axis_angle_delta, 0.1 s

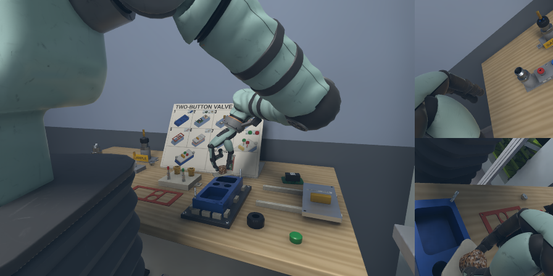R 368 -293 101, -10 -10 -99, -23 97 -7, 10, tips 13 24 104, 14 54 106, 6 38 52. L 429 361 328, 0 0 -100, -100 0 0, 81, tips 13 10 103, 18 -89 104, 3 -90 105. Base. Camera -255 -321 321, 97 11 -21, 10 -99 -3

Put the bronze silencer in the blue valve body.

right position: 0.8 -0.4 0.1; rotation: -0.09 0.12 -0.99 8.1; gripper: 0.0; thumb: 0.1 1.6 -0.5; index: 0.2 -1.6 -0.5; middle: 0.0 0.0 0.1
left position: 0.0 0.0 0.0; rotation: 0.24 -0.97 0.05 0.1
base: 0.0 0.0 0.0
